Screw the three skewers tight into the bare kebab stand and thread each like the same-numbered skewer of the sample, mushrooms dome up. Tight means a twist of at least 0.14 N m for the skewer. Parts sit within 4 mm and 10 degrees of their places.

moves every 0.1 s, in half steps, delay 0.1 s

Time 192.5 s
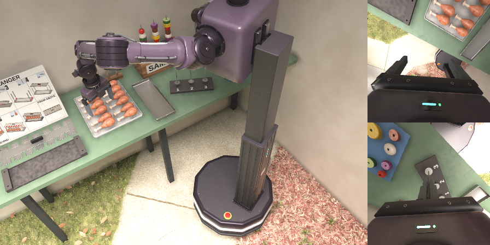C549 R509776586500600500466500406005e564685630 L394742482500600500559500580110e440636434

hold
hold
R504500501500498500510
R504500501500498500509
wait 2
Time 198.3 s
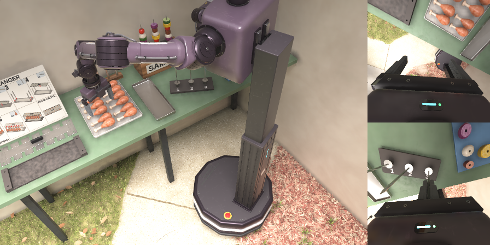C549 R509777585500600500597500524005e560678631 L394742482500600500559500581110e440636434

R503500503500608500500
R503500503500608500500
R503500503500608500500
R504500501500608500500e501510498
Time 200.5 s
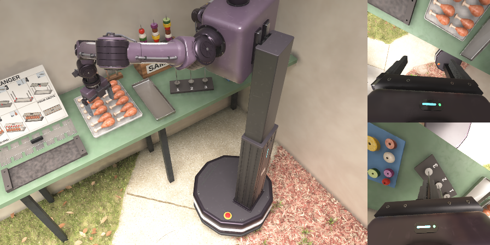C549 R509777586500600500456500410013e564685630 L394742482500600500559500581110e441636434

hold
R504496499500494500500
R504492499501482502500
R502484499501466502500e489474505
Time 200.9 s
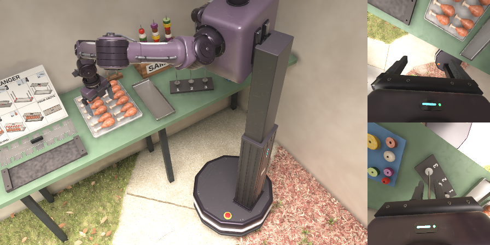C549 R509776586500600500460500408026e564685630 L394742482500600500559500581110e441636434

R502476499502444499500e478456510
R502468499502426499500e479454507 L502498499
R502464499499416498500e485456506
R502462499499410498500e487454505
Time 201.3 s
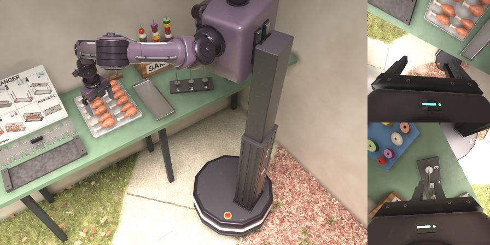C549 R509771586500600501506501400026e561678631 L394742482500600500559500581110e441636434

R504460499500408500500e495458505
R504460499500408500500e492456502
R504462501500410500500e490452501
R502462501500412500500e496458499
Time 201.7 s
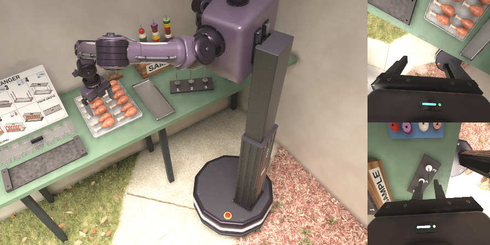C549 R509762586500600500569500428026e560668632 L394741482500600500559500581110e441636434

R502464499500416500500
R504470499500428500500
R504480499502448499500
R504488501502470499500
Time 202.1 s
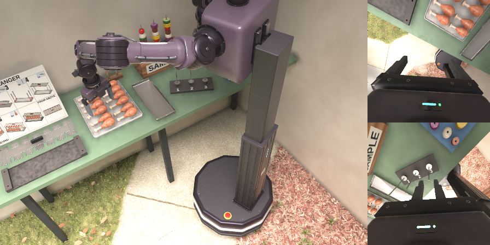C549 R509755586500600500598501479026e560661632 L394742482500600500559500581110e441636434

R502494501500488500500
hold
R502498499500500500500
hold
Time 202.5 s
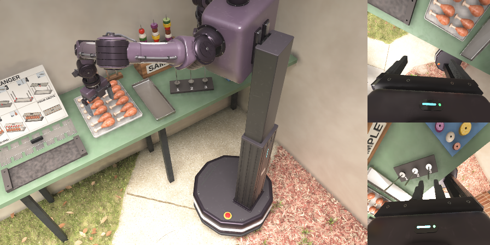C549 R509754586500600501599500488026e560660632 L394742482500600500559500581110e441636434

B499502501
B494511504
B486524507
B480535511
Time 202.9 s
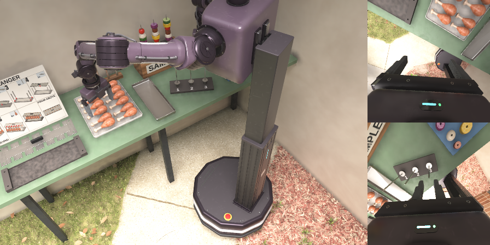C549 R508754583500600500599500489026e559660630 L394741479500600499559501581110e441636431

R499494482 B476542514
B475544515
B477540513
B482531510
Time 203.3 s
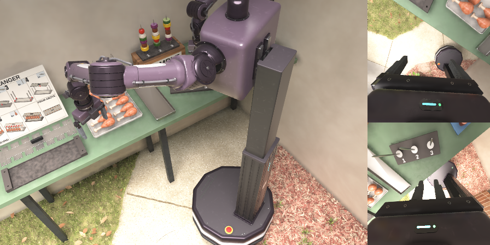C549 R502753557500600501600500493026e551660610 L393742448500600501555499583110e442636406

B489518506
hold
B500500500
hold
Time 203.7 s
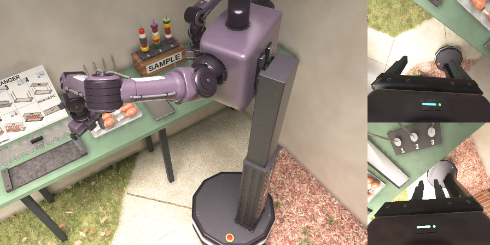C549 R501754550500600501600500494026e550660600 L393741439500600500554500584110e442636395

B500502500
B498503501
B497505502
B497505502
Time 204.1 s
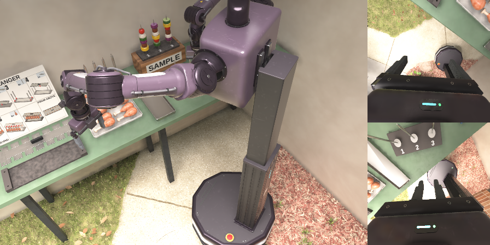C549 R501754550500600501600500494026e548660599 L393742439500600500554500584110e442636394

B497506502
B497506502
B497506502
B496506502
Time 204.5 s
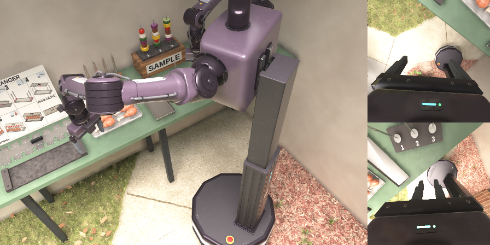C549 R500754546500600501600500495026e547660596 L393741434500600500553500585110e442636390

B496507502
B495508502
B495509503
B495509503
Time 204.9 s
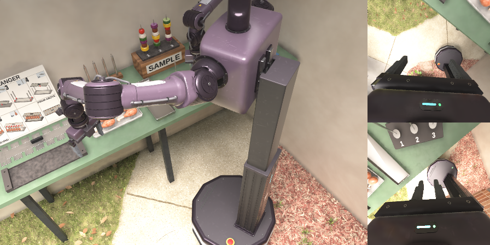C549 R499754542500600501600500496026e546660593 L393742430500600500553500585110e443636386

B495509503
B495509503
B495509503
B495509503
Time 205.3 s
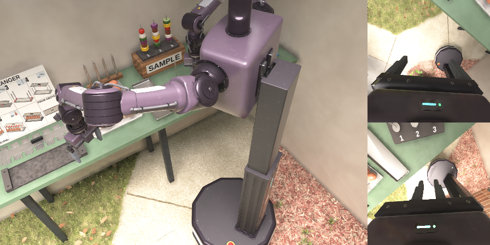C549 R498754537500600501600500497026e545660588 L393742423500600500552500585110e443636380

B495509503
B495509503
B495509503
B495509503
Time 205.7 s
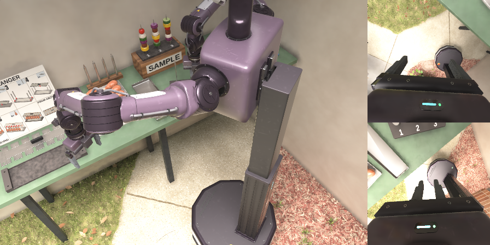C549 R497754532500600501600500498026e543660583 L393742417500600500551500586110e444636375

B495508503
B496508502
B496508502
B496507502
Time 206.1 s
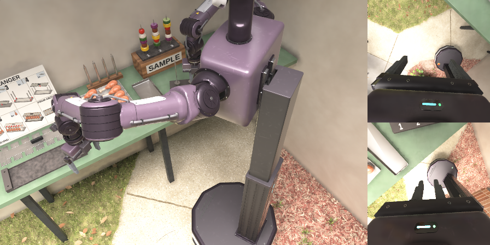C549 R496754527500600501600500498026e542660579 L393741412500600500550500586110e444636369

B496506502
B497506502
B497505502
B497504502
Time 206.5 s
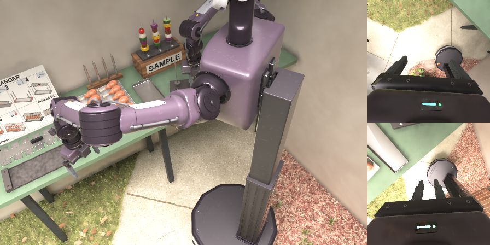C549 R496754524500600501600500499026e541660576 L393741408500600500550500587110e445636365

B498504501
B499503501
B499502501
B499502501
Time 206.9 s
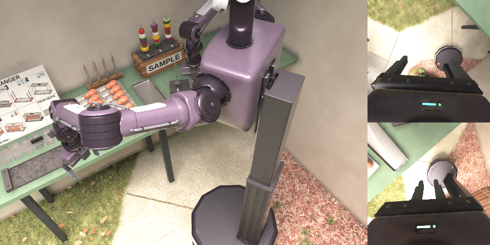C549 R496754522500600501600500500026e541660574 L394742405500600500549500587110e445636363

hold
hold
hold
hold
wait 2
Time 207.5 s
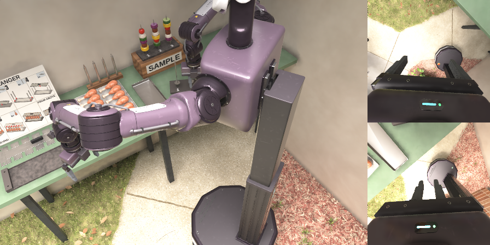C549 R495754521500600501600500500026e540660573 L394742405500600500549500587110e445636362

hold
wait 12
R506498515504498499523e502488501
R511498534508494500500e511474501
R519498559513490501500e530482505
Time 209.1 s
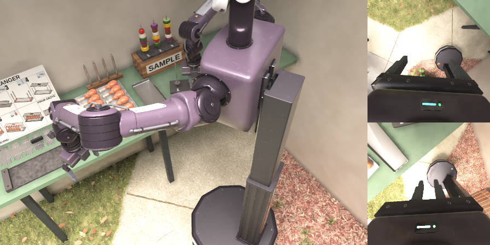C549 R496754524500600503600500501026e541659573 L394742405500600500549500587110e445636362

R525500580517486502500e550494508
R529502596521484503500
R531502604523482502500
R531500604523482502500
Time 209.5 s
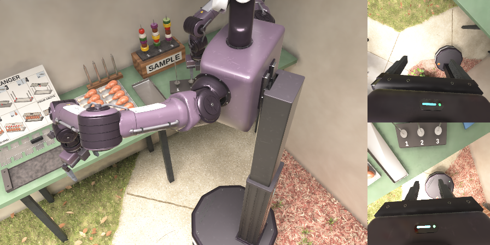C549 R501754542498599516599500512049e551657575 L394742405500600500549500587110e445636362

R528500602524482504500
R527500603524480506500
R528500602524482506500
R527500596522484507500
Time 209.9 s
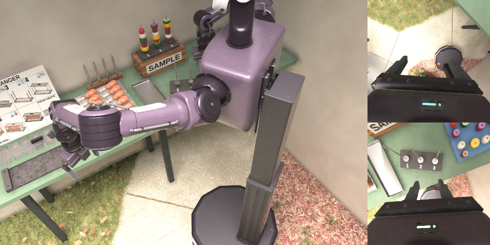C549 R506754565491594532596500527049e571661574 L394741405500600500549500587110e445636362

R524500587520484507500
R519500565516488506500
R513500542511492503500
R505498519
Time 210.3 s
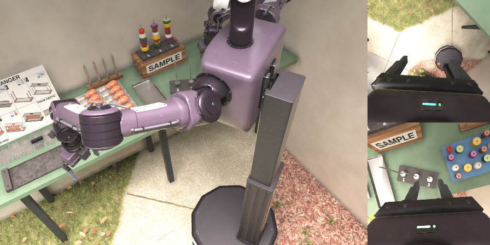C549 R511755582483589543593500536049e591667567 L394741405500600500549500587110e445636363

hold
hold
hold
hold
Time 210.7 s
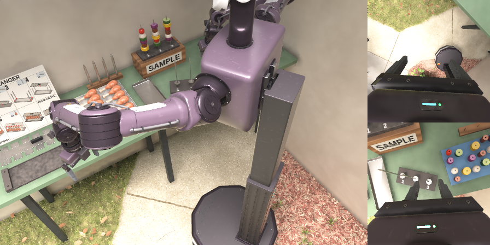C549 R511754584483588544593500537049e593668566 L393742405500600500549500587110e445636363

hold
hold
R501500498
hold
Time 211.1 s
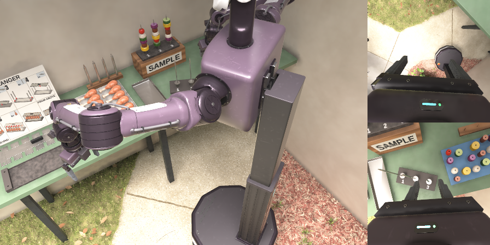C549 R511754584482588544593500537049e593668566 L394741405500600500549500587110e445636363

hold
hold
R501508498505498503500
R499518498512494505500
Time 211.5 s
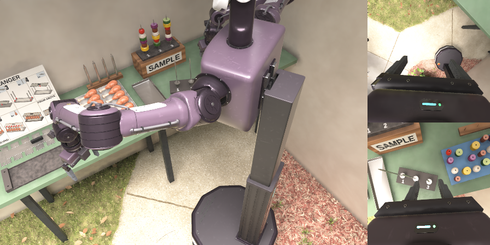C549 R511755584482588545593500537049e593667566 L394741405500600500549500587110e445636363

R499528498517492508500
R498534499521492511500
R499540498523492510500e501500498
R500548500519492510500e486498508
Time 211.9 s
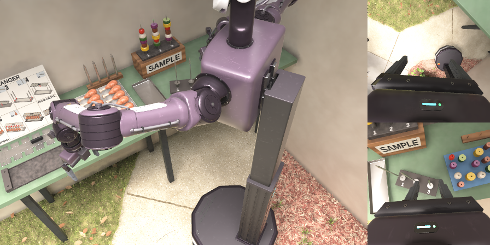C549 R510762583474579555591500542049e596668565 L394741405500600500549500587110e445636363

R499554502517492510500e468508519
R498568509515494509500e442526525
R498590509e428546527
R494604508e425560521
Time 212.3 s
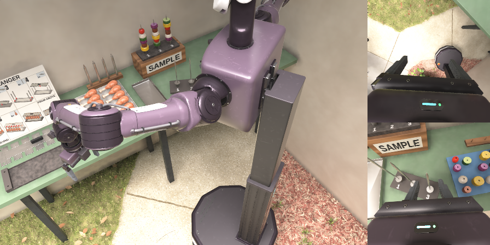C549 R510776585468571562589500546049e589670568 L394741405500600500549500587110e445636363

R496606507501500502500
R496590507
R499572502
R502546499
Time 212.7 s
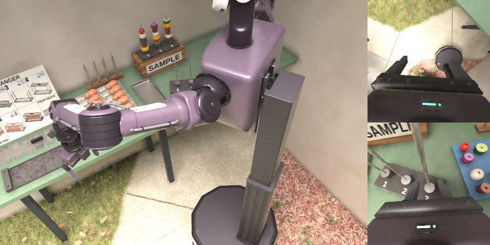C549 R508798587467571563589500546049e574683571 L394741405500600500549500587110e445636363

R503524497
R501508498
hold
hold
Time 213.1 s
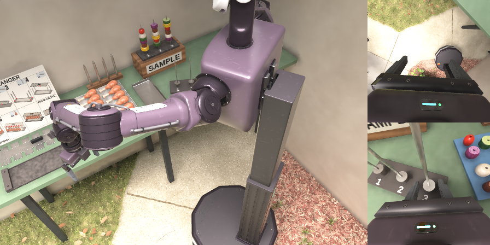C549 R508803587467571563589500546049e569688571 L394741405500600500549500587110e445636362

hold
hold
hold
R502500499
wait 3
R504498499500500500460
R504498499499500498460
R502498499500500500460
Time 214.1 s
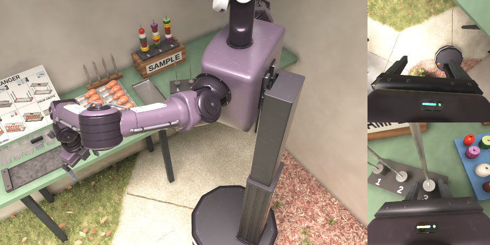C549 R508803587467571563589500546049e569688571 L394741405500600500549500587110e445636363

hold
R502500499500500500460
R501500498500500500469
hold
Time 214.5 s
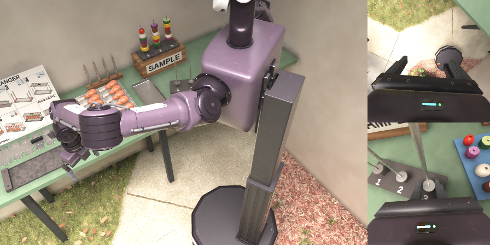C549 R508803587467571563589500546031e570688571 L394741405500600500549500587110e445636363

R501500498500506500500
R502500499500512500500
R504500499500522500500
R504500499500530500500
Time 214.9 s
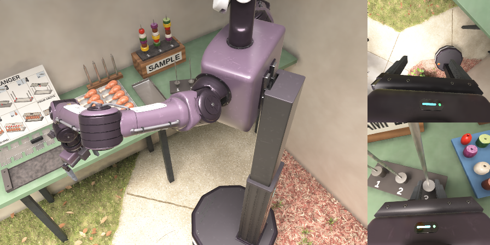C549 R508803587471571565592500540031e569688571 L394741405500600500549500587110e445636363

R504500499500532500500
R504500499500530500500
R504500499500532500500
R503500497500532500500
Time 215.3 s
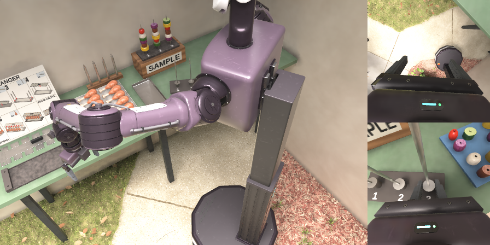C549 R509803587488571570598500518031e568692570 L394741405500600500549500587110e445636363

R501500498500532500500
R501500498500532500500
R502500499501534502500
R501500498501534502500
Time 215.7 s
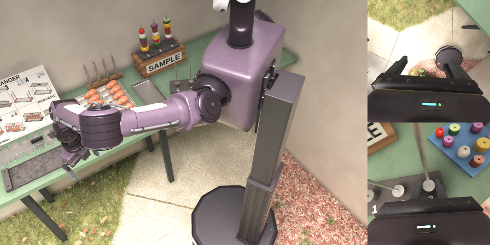C549 R509803587505570571600499494032e568701565 L394741405500600500549500587110e445636363

R501500498501526502500
R502500499499518502500
R502500499499510502500
hold
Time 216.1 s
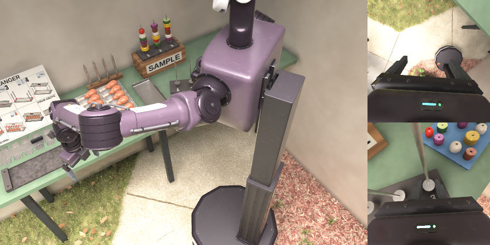C549 R509803587516571569598500478031e569710559 L394741405500600500549500587110e445636363

R502498501500504500500
hold
hold
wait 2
R502498499502502499518
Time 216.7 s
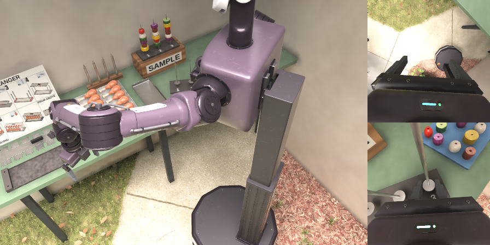C549 R509803587517571568597500477031e569711559 L394741405500600500549500587110e445636362

hold
hold
hold
hold
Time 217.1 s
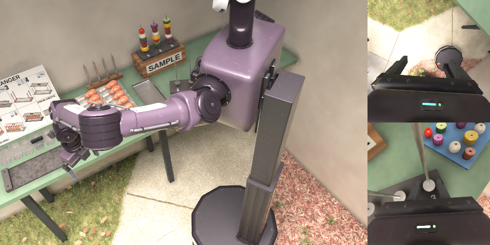C549 R509803587517570569597500476046e569711559 L394741405500600500549500587110e445636362

hold
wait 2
R502500501499500502500
R502500501499500502460
R502498499500500500460
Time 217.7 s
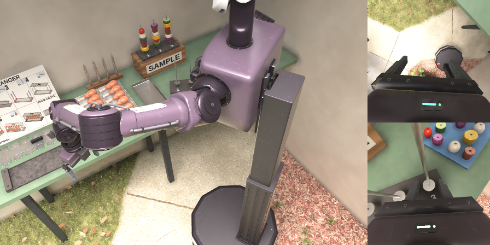C549 R509803587517571569597500476049e569711559 L394741405500600500549500587110e445636362

R501500498500500500460
R504500499
R502498501500500500462
hold
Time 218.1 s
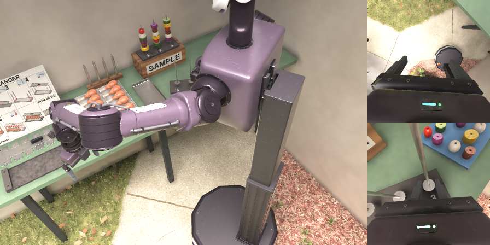C549 R509803587517571568597500476031e569711559 L394741405500600500549500587110e445636362

hold
R502498501500504500500
R502498501500510500500
R504498499500520500500
R504498499500524500500
